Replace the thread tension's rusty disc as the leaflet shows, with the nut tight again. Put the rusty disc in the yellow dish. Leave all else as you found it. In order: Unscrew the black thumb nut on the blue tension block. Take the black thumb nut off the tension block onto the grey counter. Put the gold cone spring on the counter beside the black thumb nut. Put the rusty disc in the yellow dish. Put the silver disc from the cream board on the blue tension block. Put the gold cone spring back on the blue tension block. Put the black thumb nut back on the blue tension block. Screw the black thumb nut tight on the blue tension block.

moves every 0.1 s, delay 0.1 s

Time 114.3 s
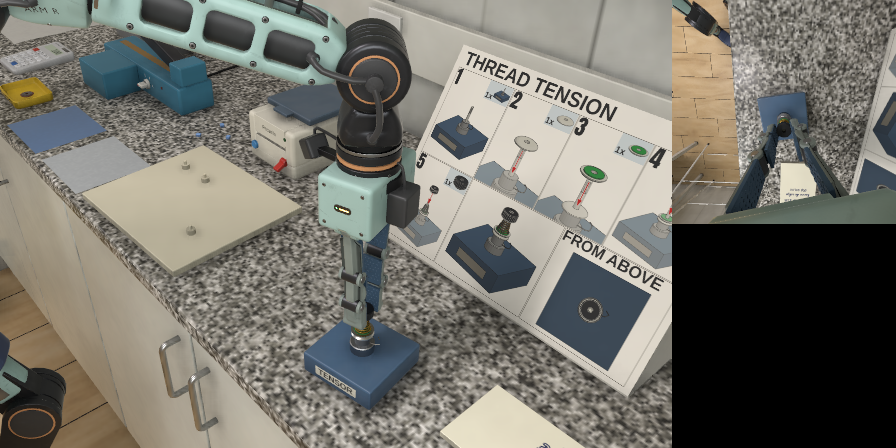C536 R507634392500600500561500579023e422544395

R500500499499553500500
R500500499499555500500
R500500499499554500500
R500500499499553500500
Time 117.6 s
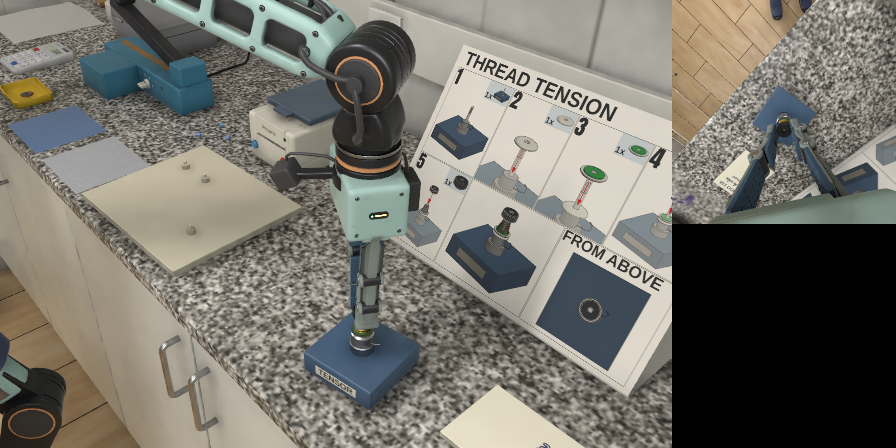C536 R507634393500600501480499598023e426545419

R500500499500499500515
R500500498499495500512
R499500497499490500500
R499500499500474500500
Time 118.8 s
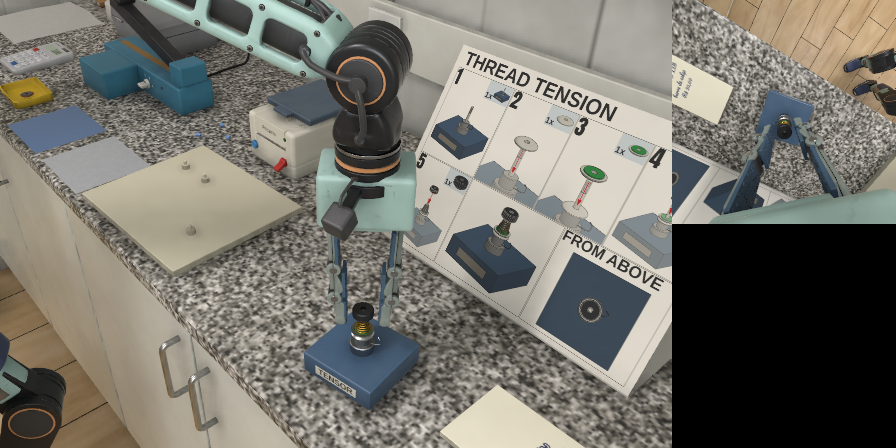C536 R507634392500600500400500497035e425542414

R500500500501446501500
R500501500500445500500
R500500501500445500500
R500499500501447500500
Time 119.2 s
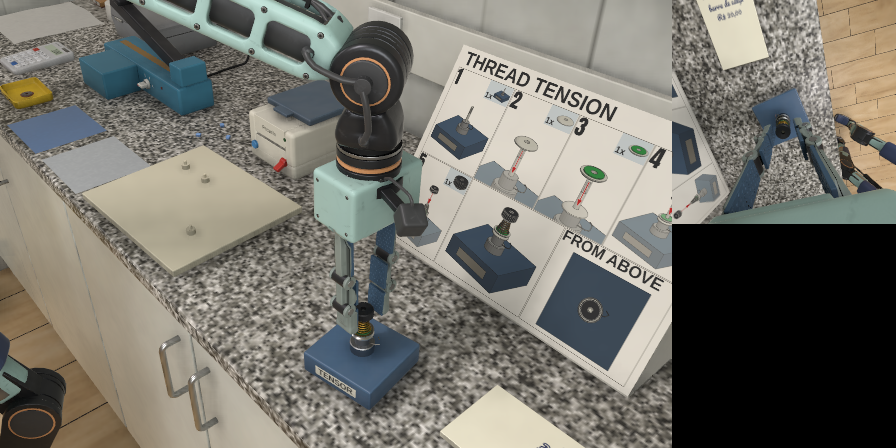C536 R507634392500600500440500420035e424542409

R500500500501446500500
R500500500500447500500
R500500501500447500500
R500500500500446500500
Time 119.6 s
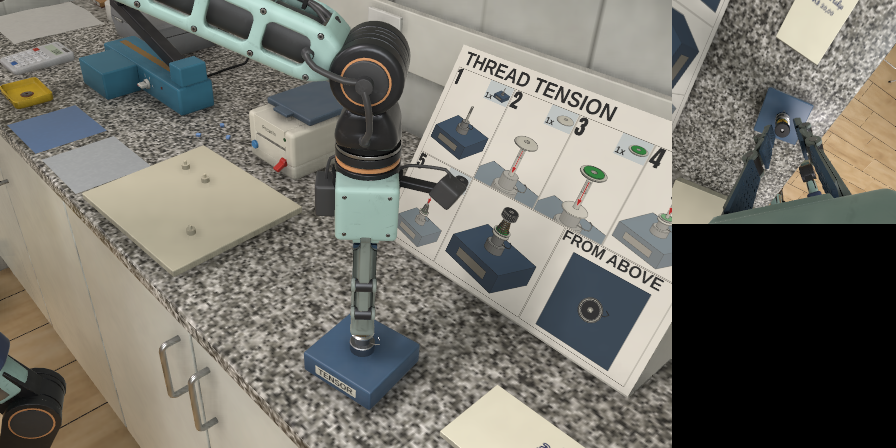C536 R507634392500600500506500400035e424542406

R500500500501446500500
R500500501501446500500
R500500500500447500500
R500500500500446500500
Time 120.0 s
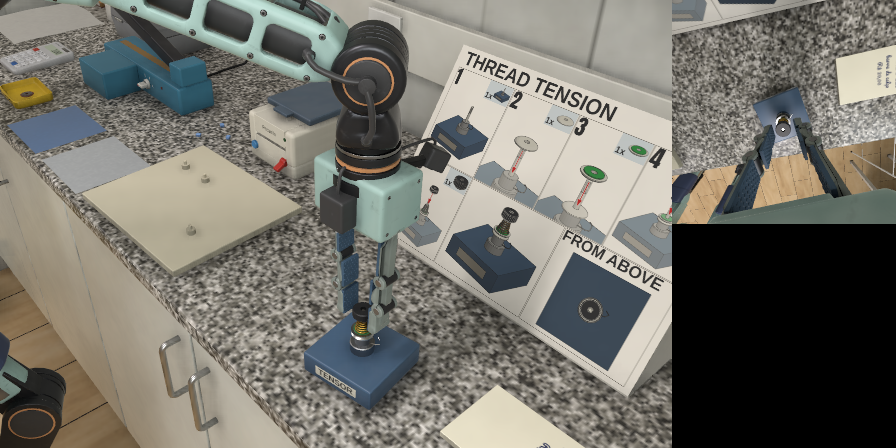C536 R507634392500600500577500436035e423542402

R500500500500445500500
R500501500500446500500
R500500500500445500500
R500500501501446500500
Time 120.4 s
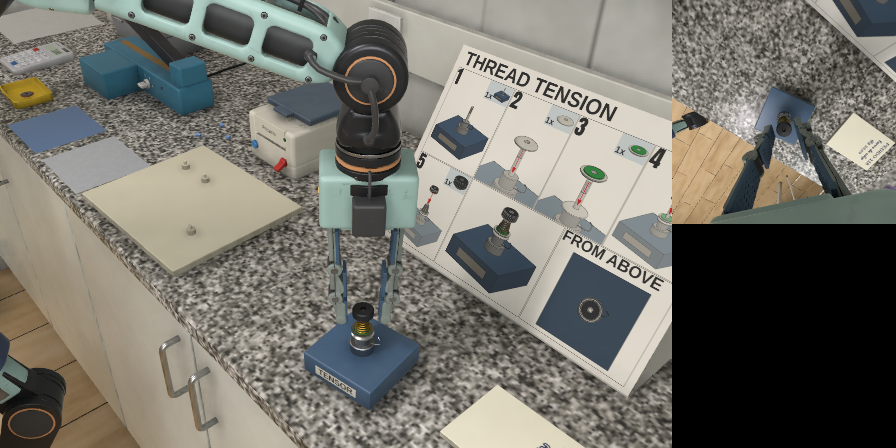C536 R507634392500600500599500511035e422543399

R500500500501446500500
R500500500500447500500
R500500500500447500500
R500500501500464500500
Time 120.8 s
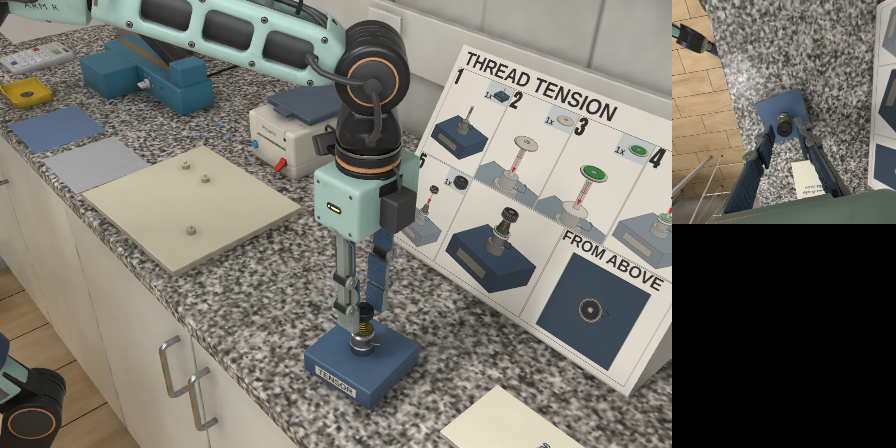C536 R507634392500600500561500579035e422544396

R501500500500486500500
R500500500
hold
R500500500500501500480
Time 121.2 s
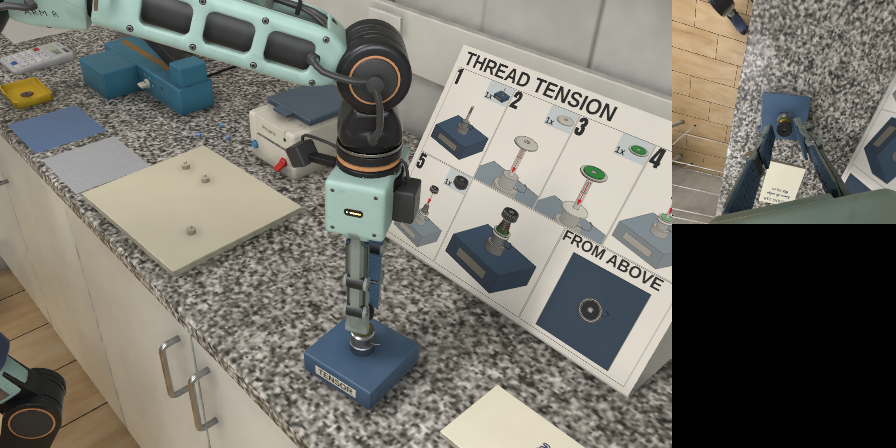C536 R507634392500600500532500595035e422544395

R500500500500504500500
R500500500500510500500
R500500499500526500500
R500500499500543500500
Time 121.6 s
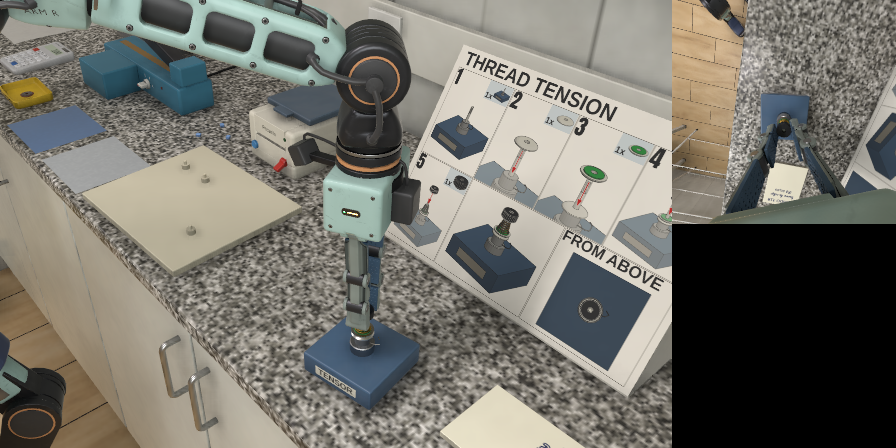C536 R507634392500600500539500592023e422544395

R500500499500551500500
R500500499499554500500
R500500499499554500500
R500500499499554500500
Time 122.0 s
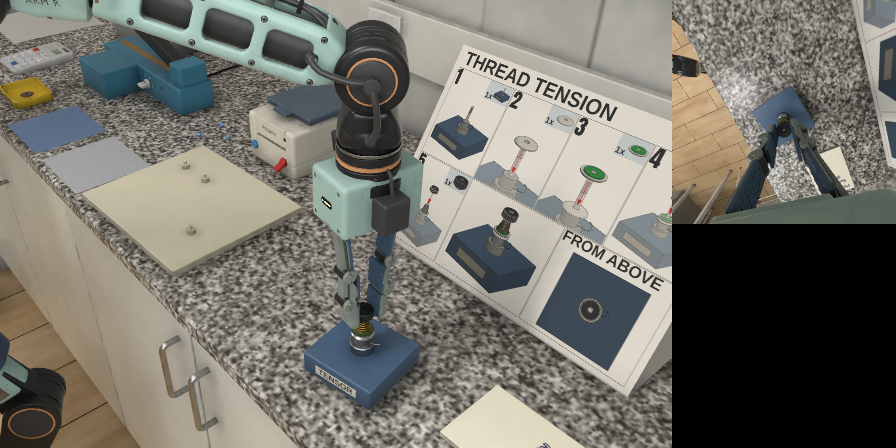C536 R507634392500600500589500545023e422543398

R500500499499555501500
R500500499499554501500
R500500499499553500500
R499500499499554500500
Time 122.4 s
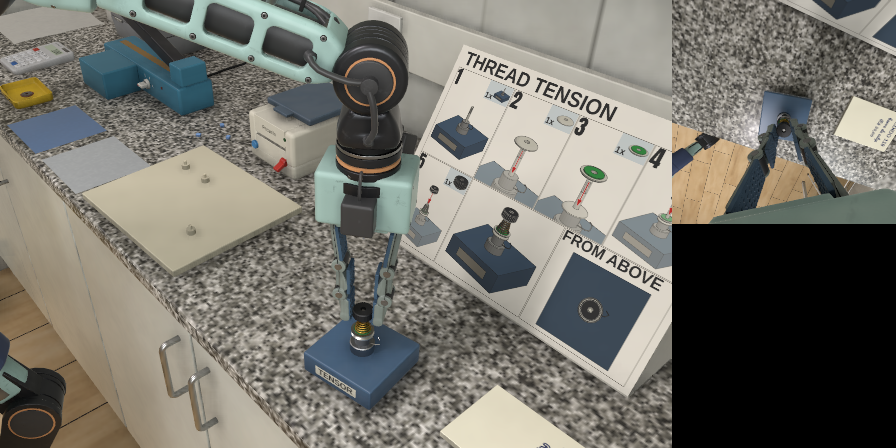C536 R507634392500600500590500457023e423542402

R500500499499554500500
R500500498499554501500
R500500498499555501500
R500500498499554500500
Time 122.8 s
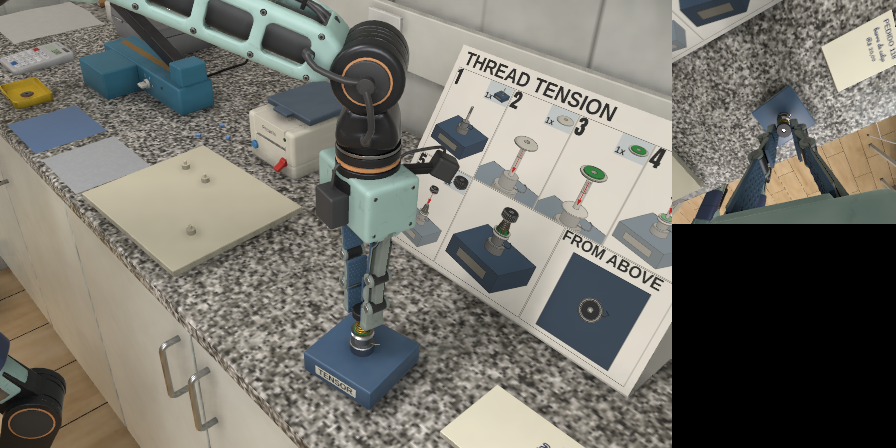C536 R507634392500600500531500405023e424542406

R499500498499554500500
R499500498499554500500
R500500498499554500500
R500500498499553500500
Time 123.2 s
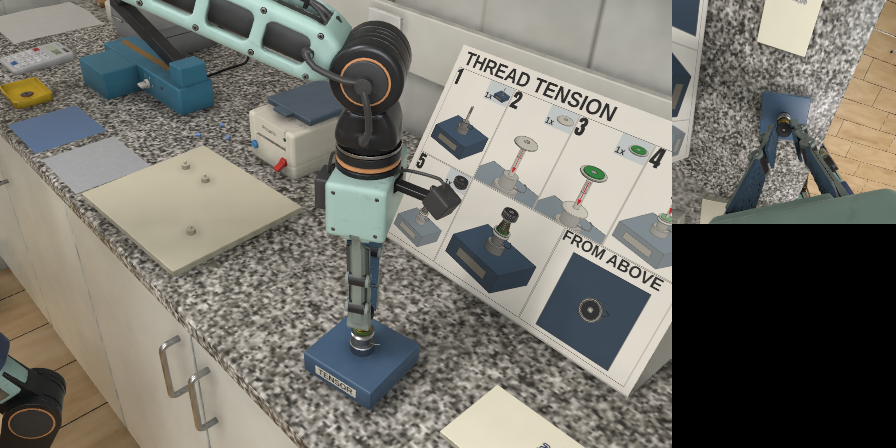C536 R507634392500600501452501412023e424542410

R500500498499553500500
R499500497499555501500
R499500497499555501500
R499500497499555500500
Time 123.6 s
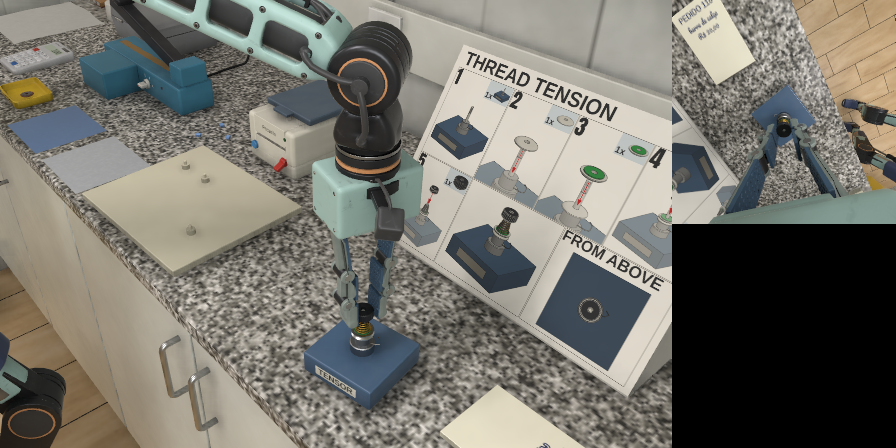C536 R507634392500600501407500463023e425542412

R499500497498554500500
R499500498499553501500
R500500498499542501500
R500500499499529500500
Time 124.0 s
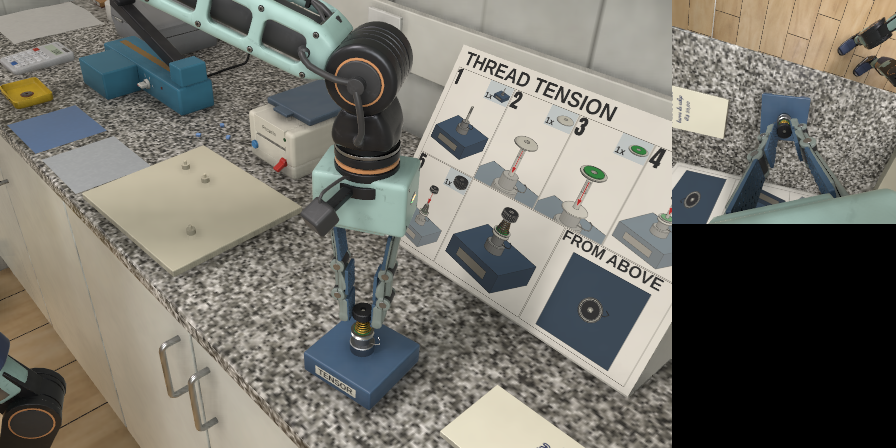C536 R507634392500600500409500541024e425543416

R501500500499521500500
R502500501500518500500
R502500500500518500500
R502501500500519499500
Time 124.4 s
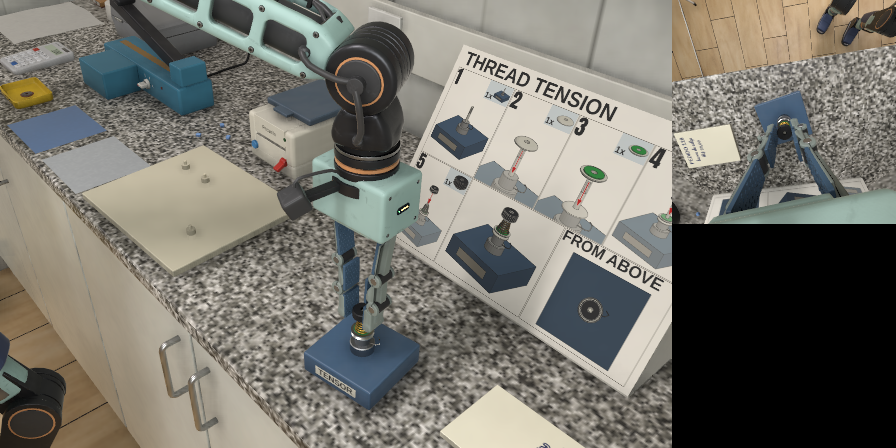C536 R507634392499600500429499570023e426544417

R502501500499531499500
R500500500500496500500
hold
hold
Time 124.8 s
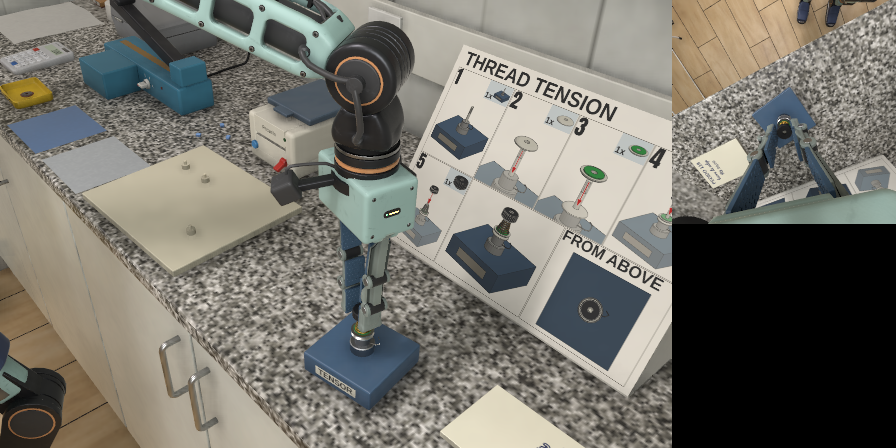C536 R507634392499600500442499581024e426544418

hold
R500500499
hold
R500500499500505500500
R500500499500509500500
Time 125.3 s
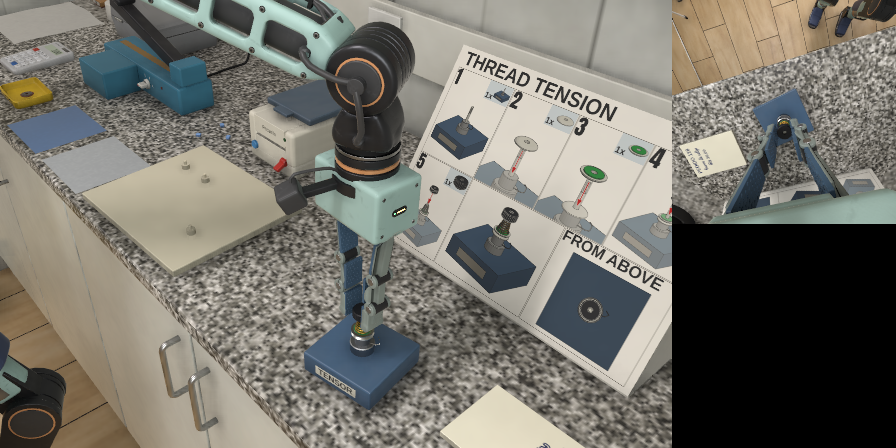C536 R507634392499600500436499577023e426544417

R500500499499510500500
R500500500499509500500
hold
R501500500500503500500
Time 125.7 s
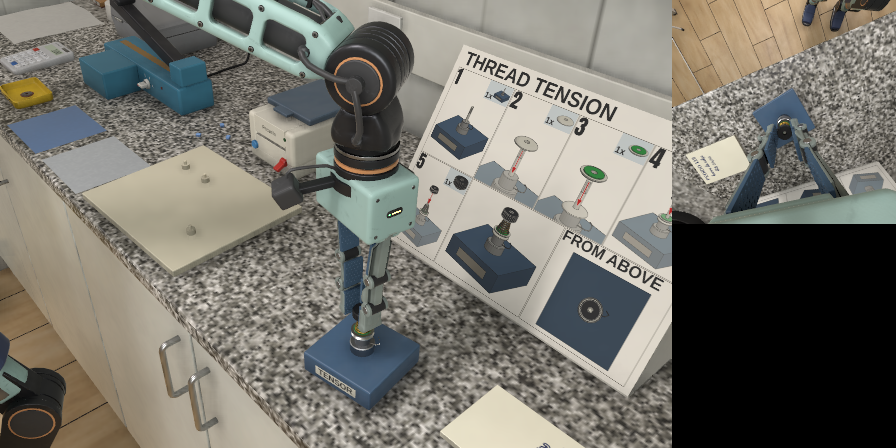C536 R507634392499600500445500583023e426544418

hold
hold
R501500499500505500500
R501500499500509500500
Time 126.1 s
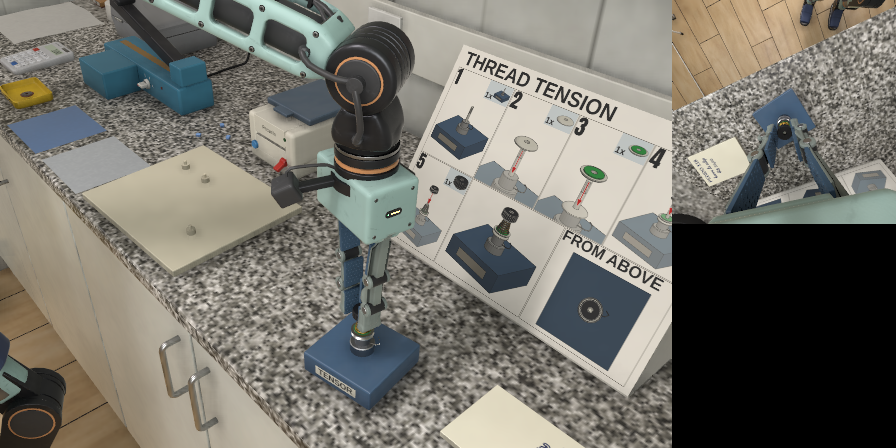C536 R507634392499600500446499584023e426544418

R501500499500511500500
R501500499500510500500
hold
hold
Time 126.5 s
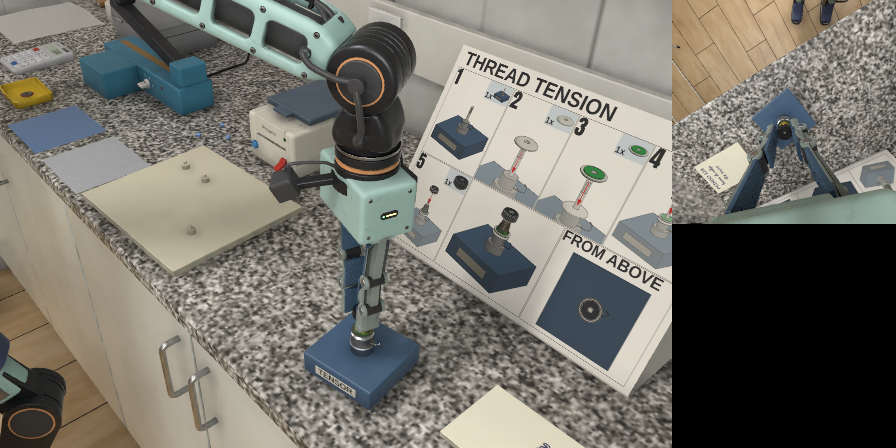C536 R506634392498600501457499590024e426545418

R501500499499506499500
R501500499499510499500
R501500499499511500500
R502500499500509500500
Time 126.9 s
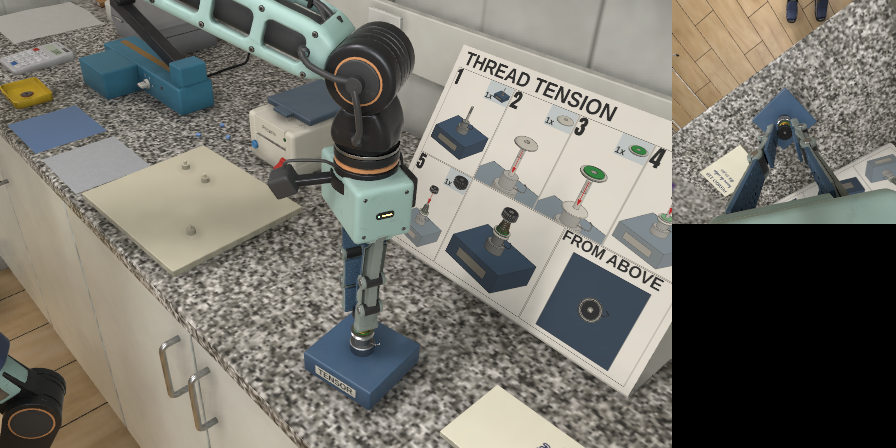C536 R506634392499600500464499593024e426544419

hold
R502500498500503499500
hold
hold
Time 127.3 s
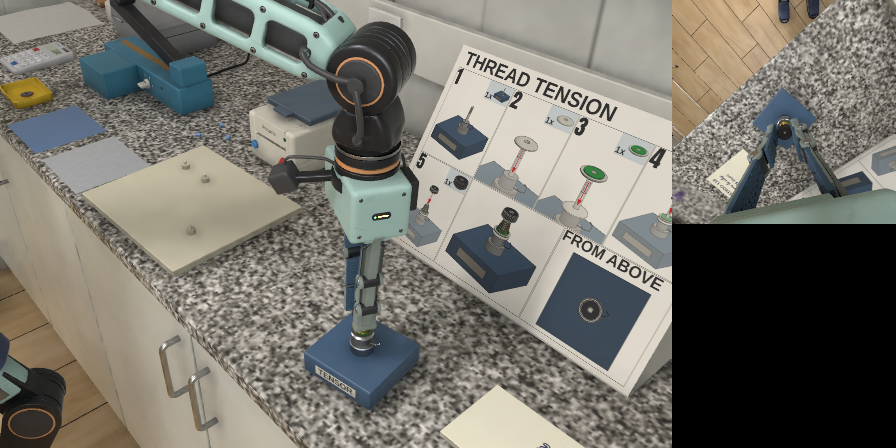C536 R506634392499600501472499596024e426545419

R502500498499505500500
R502500498499509500500
R501500498499510499500
R501500498499508499500
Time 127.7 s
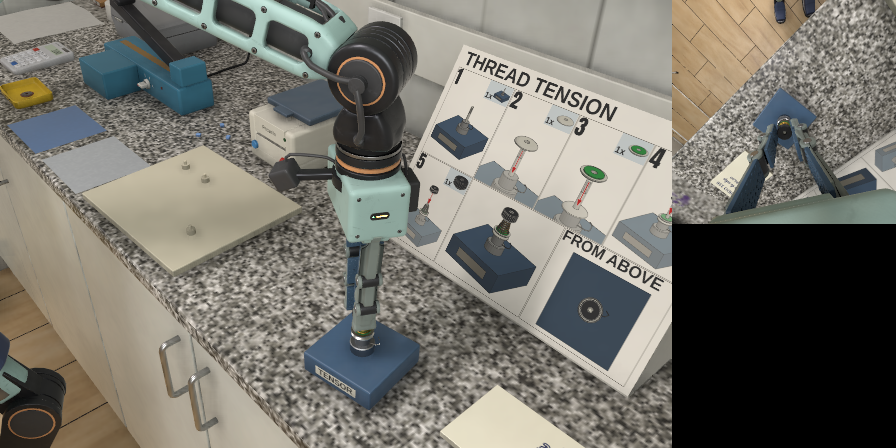C536 R507634392498600501478499598024e427546419

R501500498500505500500
hold
hold
R500500500500500500500
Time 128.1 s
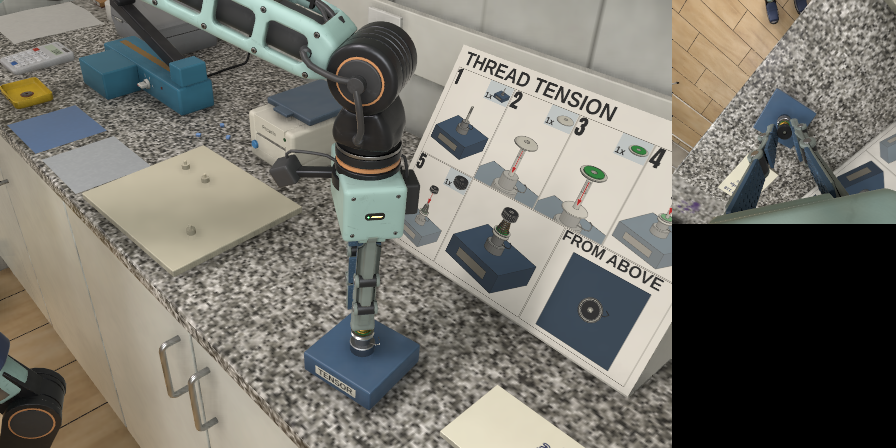C536 R507634392498600501486499599023e427545419

hold
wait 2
R501500498500496499514
R501500498500488499512
R501500499500474500500
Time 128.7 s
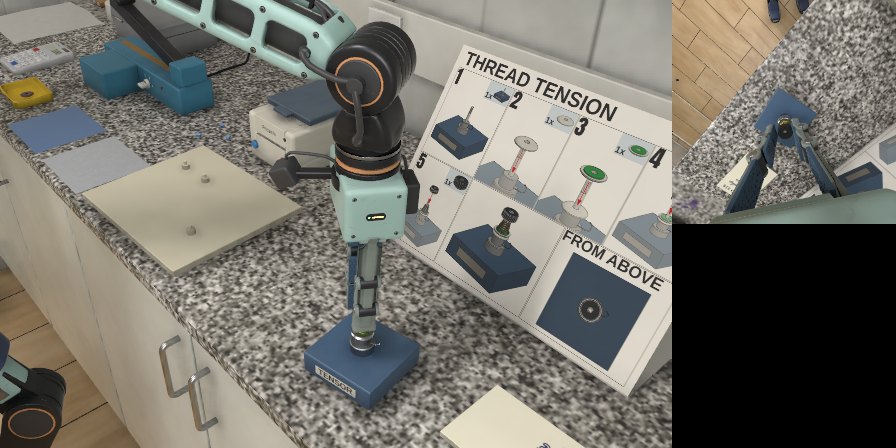C536 R507634392499600501478499597035e426545419

R501500500500462500500
R500500500501456500500
R500500500501455500500
R500500500501454500500
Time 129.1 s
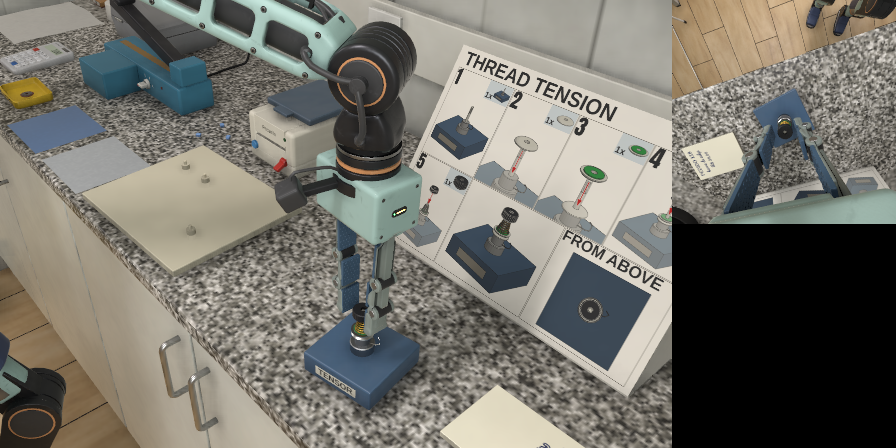C536 R507634392499600500431499573035e426544417

R500500501501455500500
R500499500501454500500
R501499500500456500500
R501500500501455500500
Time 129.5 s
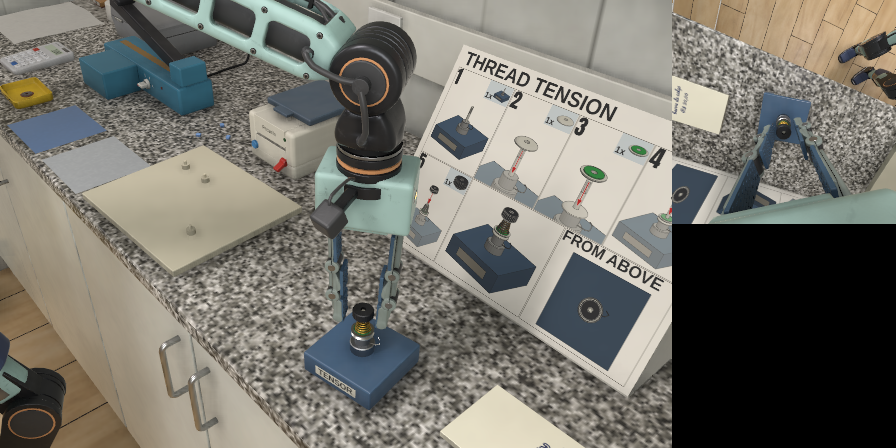C536 R507634392499600500401499514035e426544414

R501500500501457500500
R500500499501474500500
R500499501500491500500
hold
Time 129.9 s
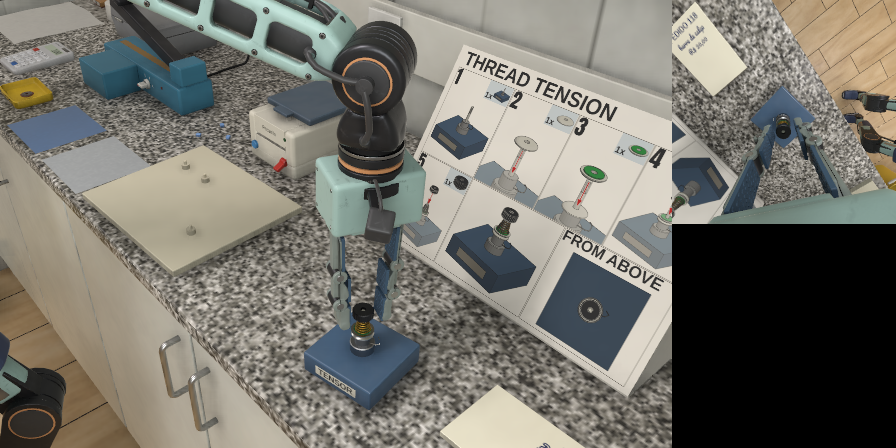C536 R507634392499600500406499465035e425544412

hold
R500501501500500500477
R500501502500501500500
R500500501500504500500
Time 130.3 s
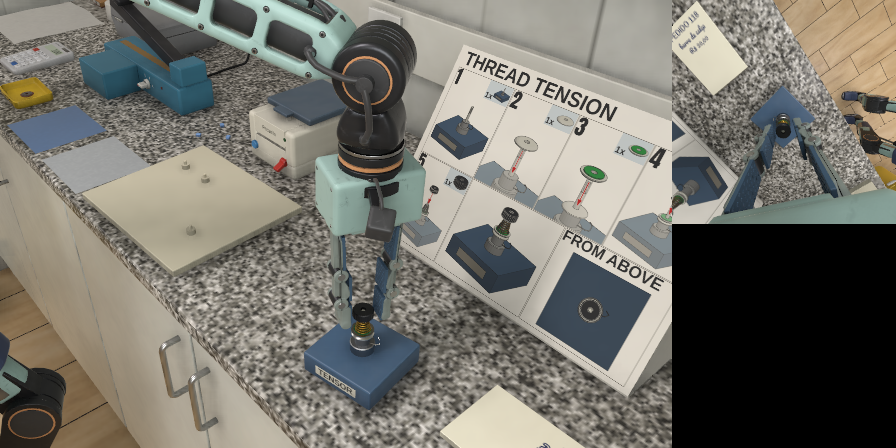C536 R507634392499600500406499465029e425543412

R499499500500507500500
R499499500500509500500
R500500500500499500500
hold
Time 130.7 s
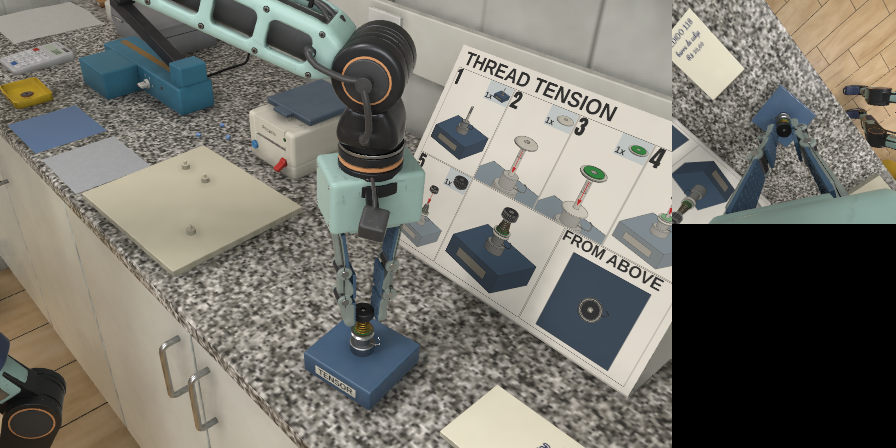C536 R508634392499600500404499473023e425543413

hold
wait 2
R500500500500504500500
R500500500500508500500
R500500500500510500500
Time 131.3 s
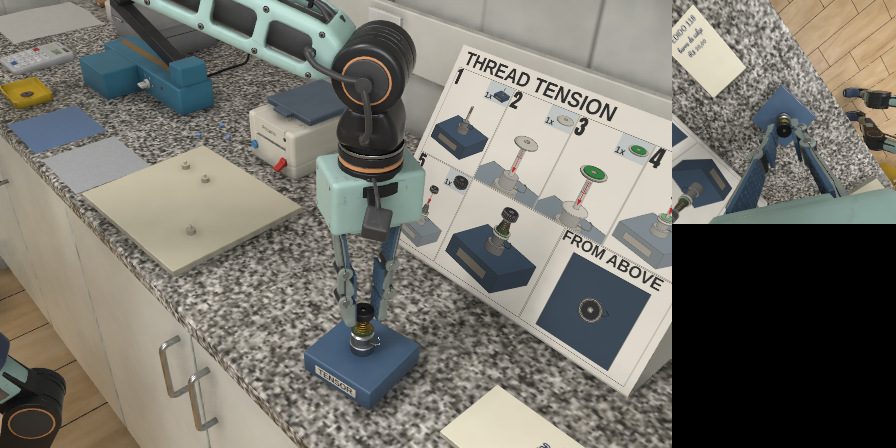C536 R508634392499600500404499470023e425543412

R500500500500510500500
hold
hold
R500500500500502500539
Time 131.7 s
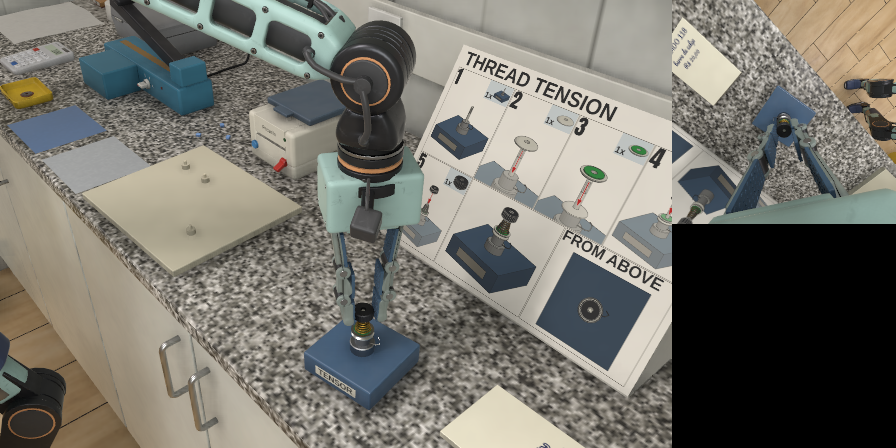C536 R508634392499600501402500481023e425543413

hold
hold
hold
hold
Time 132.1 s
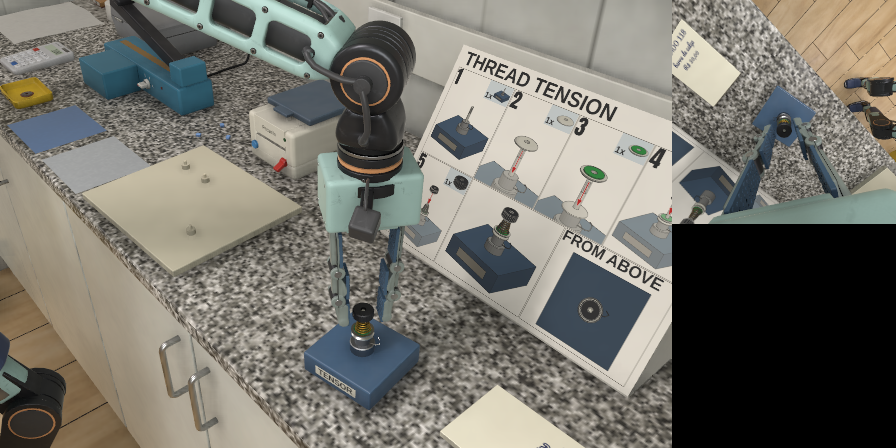C536 R508634392499600501402500482041e425543413

hold
R500498500
R500489500
R499478500
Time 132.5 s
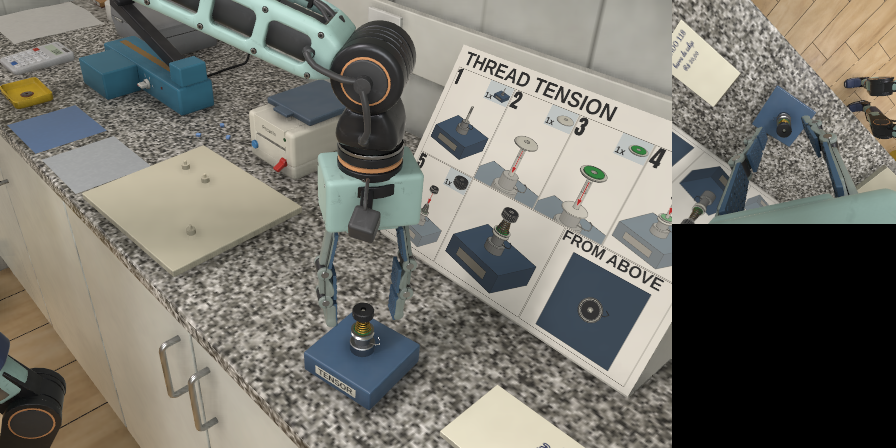C536 R508634392499600501402499482062e425543413

R497466501
R494458501
R486457502
R479463503
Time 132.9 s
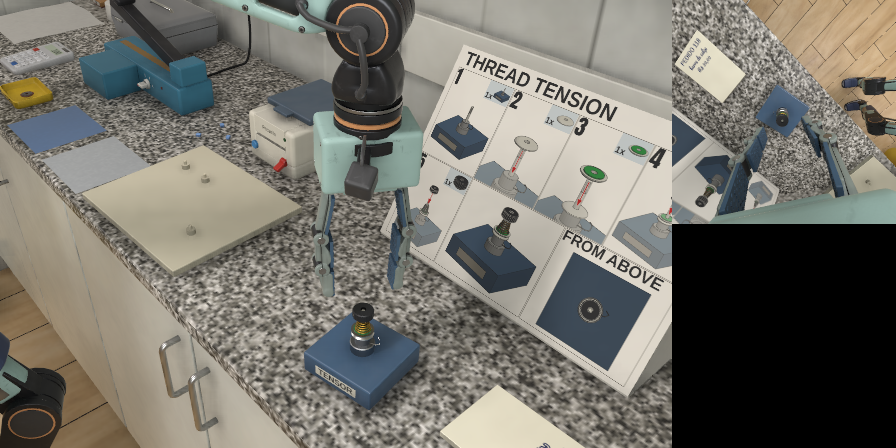C536 R506620393500600500402500482062e422537413

R479470504
R484479503
R492490502
R497497501
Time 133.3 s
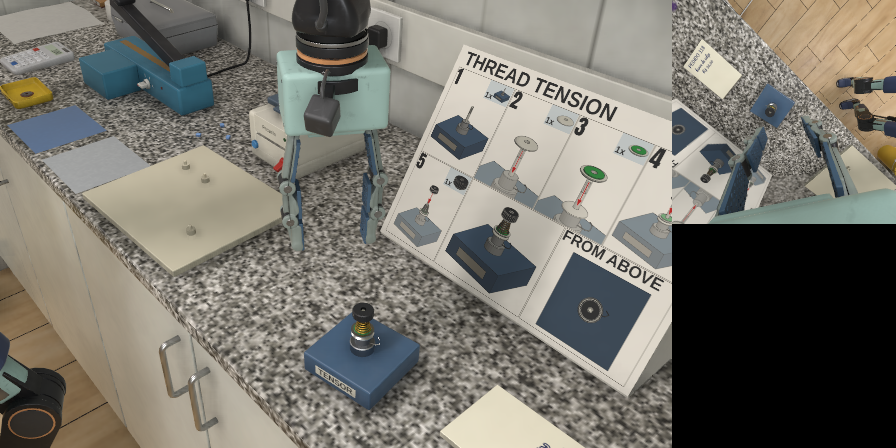C536 R498607394500600500402500482062e414524416

hold
hold
hold
hold
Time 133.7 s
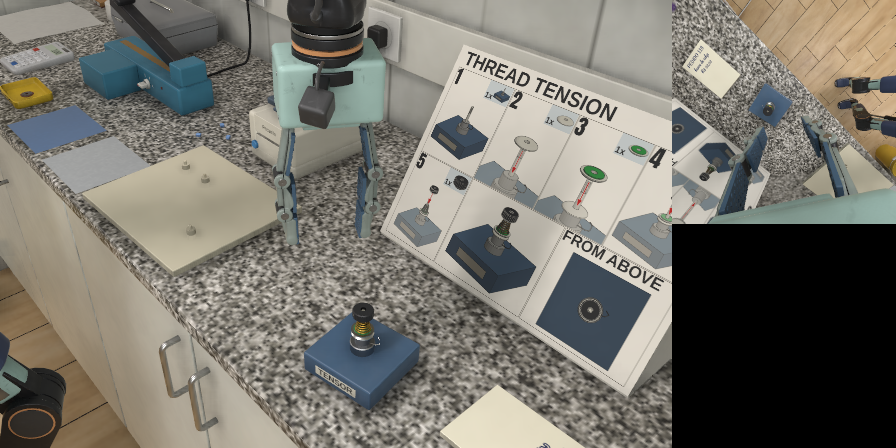C536 R498607394499600500402500482062e414523416

hold
hold
hold
hold
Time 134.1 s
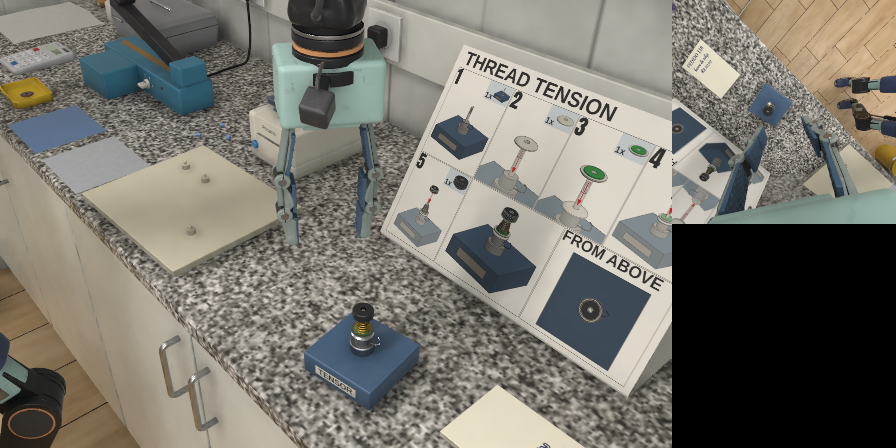C536 R498607394499600501402499482062e414523416

hold
hold
hold
hold
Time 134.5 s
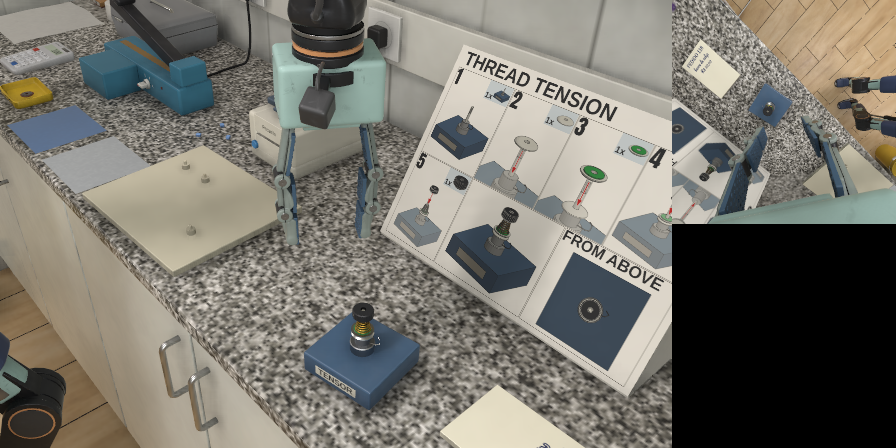C536 R498607394499600501402499482062e414523416

done
